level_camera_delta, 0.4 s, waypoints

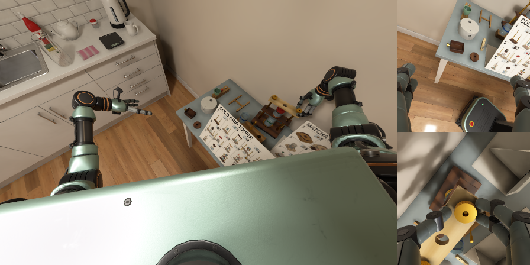R 573 627 437, 0 100 0, -10 0 -99, 32, tips 0 -26 146, 12 24 146, -12 24 146. L -299 576 417, 65 67 37, 69 -31 -65, 126, tips 0 75 145, 12 -74 147, -12 -74 147. Base. Camera 890, 0 90 43, 100 0 0

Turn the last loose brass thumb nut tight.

R499499499500454500501t500500500i500501500m500501501 L500500500500500500500 B500500500
